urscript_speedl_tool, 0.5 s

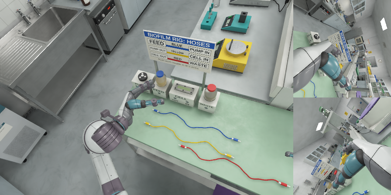R 482 817 234, -73 -1 69, 69 0 73, 119, tips 21 -13 152, 30 130 154, 6 130 155. L -76 594 398, 94 -1 34, 31 -36 -88, 119, tips 21 13 152, 30 -130 154, 6 -130 154. Base. Camera 1153, -15 83 53, 98 18 0

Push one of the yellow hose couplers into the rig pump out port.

speedl(in_tool([0.000, 0.000, 0.000, 0.00, 0.00, 0.00]), a=5) # right
rq_move(0) # right
set_thumb([0.000, 0.000, 0.000]) # right
set_index([0.000, 0.000, 0.000]) # right
set_middle([0.000, 0.000, 0.000]) # right
speedl(in_tool([0.000, 0.000, 0.000, 0.00, 0.00, 0.00]), a=5) # left
rq_move(0) # left
set_thumb([0.000, 0.000, 0.000]) # left
set_index([0.000, 0.000, 0.000]) # left
set_middle([0.000, 0.000, 0.000]) # left
set_base([-0.005, 0.098, 0.000])
